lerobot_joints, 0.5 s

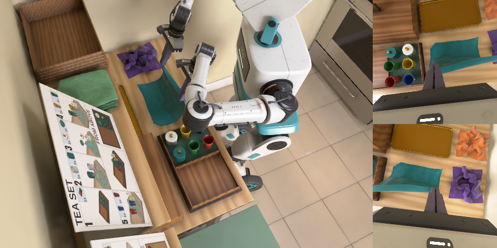R joints 117 50 -115 124 84 -64 55, 456 -167 157, 34 12 -93, 34 -94 0, 2. L joints 102 14 -95 120 -98 95 -55, 379 37 158, 33 12 -94, 35 -94 0, 2. Torso joints 287. Base. Camera 435 778 1230, -5 -49 -87, -100 6 3
{"right_j1.pos": 116.9, "right_j2.pos": 49.8, "right_j3.pos": -115.4, "right_j4.pos": 123.9, "right_j5.pos": 84.5, "right_j6.pos": -64.0, "right_j7.pos": 54.7, "right_grip.pos": 1, "left_j1.pos": 102.0, "left_j2.pos": 14.3, "left_j3.pos": -94.7, "left_j4.pos": 119.8, "left_j5.pos": -97.6, "left_j6.pos": 94.8, "left_j7.pos": -54.7, "left_grip.pos": 1, "t1.pos": 287.4, "forward.pos": 0.0, "left.pos": 0.0, "turn_left.pos": 0.0}

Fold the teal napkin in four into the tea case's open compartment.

{"right_j1.pos": 116.0, "right_j2.pos": 50.2, "right_j3.pos": -118.0, "right_j4.pos": 125.3, "right_j5.pos": 85.9, "right_j6.pos": -64.9, "right_j7.pos": 54.4, "right_grip.pos": 2, "left_j1.pos": 98.4, "left_j2.pos": 13.9, "left_j3.pos": -95.0, "left_j4.pos": 120.6, "left_j5.pos": -96.8, "left_j6.pos": 92.3, "left_j7.pos": -52.8, "left_grip.pos": 2, "t1.pos": 288.0, "forward.pos": 0.0, "left.pos": 0.0, "turn_left.pos": 0.0}
